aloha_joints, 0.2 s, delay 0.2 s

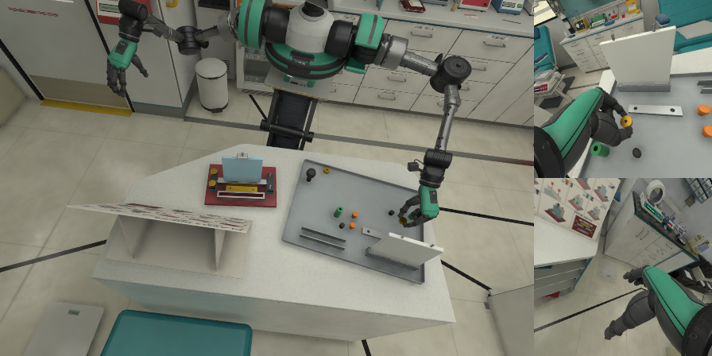R joints 4 59 41 110 60 -99 7, 399 -521 222, -1 0 -100, 98 -20 -1, 96, tips 15 -12 123, 21 106 124, 4 106 125, -13 107 122, -28 104 102. L joints 89 86 -99 94 72 -35 54, 535 480 60, 19 -28 -94, -87 -49 -3, 10, tips 15 -29 124, 16 -63 126, 6 -44 66, -10 -41 58, -21 -40 53. Torso joints 288. Base. Camera 1054 84 868, -55 -9 -83, -27 96 8
[1.555, 1.501, -1.730, 1.638, 1.251, -0.608, 0.943, 0.10, 0.015, -0.029, 0.124, 0.016, -0.063, 0.126, 0.006, -0.044, 0.066, -0.010, -0.041, 0.058, -0.021, -0.040, 0.053, 0.075, 1.033, 0.717, 1.927, 1.049, -1.722, 0.123, 1.00, 0.015, -0.012, 0.123, 0.021, 0.106, 0.124, 0.004, 0.106, 0.125, -0.013, 0.107, 0.122, -0.028, 0.104, 0.102, 0.288, 0.000, 0.000, 0.000]

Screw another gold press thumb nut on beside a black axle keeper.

[1.584, 1.468, -1.638, 1.915, 1.018, -0.871, 1.282, 0.00, 0.016, -0.039, 0.122, 0.017, -0.053, 0.123, 0.006, -0.045, 0.064, -0.010, -0.042, 0.058, -0.022, -0.041, 0.052, 0.075, 1.033, 0.716, 1.927, 1.049, -1.722, 0.123, 1.00, 0.015, -0.012, 0.123, 0.021, 0.106, 0.124, 0.004, 0.106, 0.125, -0.013, 0.107, 0.122, -0.028, 0.104, 0.102, 0.288, 0.000, 0.000, 0.000]
